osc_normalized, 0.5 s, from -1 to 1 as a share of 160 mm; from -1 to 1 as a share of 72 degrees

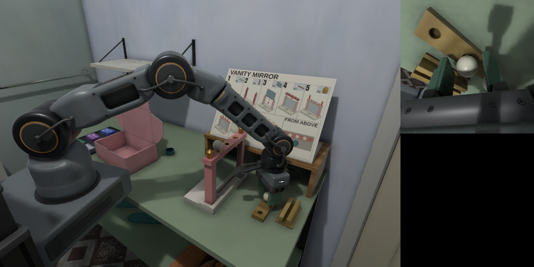R 340 -497 43, 0 0 -100, 78 63 0, 45. Base. Camera -261 -525 523, 83 36 -42, 39 -92 -1

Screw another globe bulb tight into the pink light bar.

[0.000, 0.000, 0.000, 0.000, 0.000, 0.000, 0.24, 0.000, 0.000, 0.000]
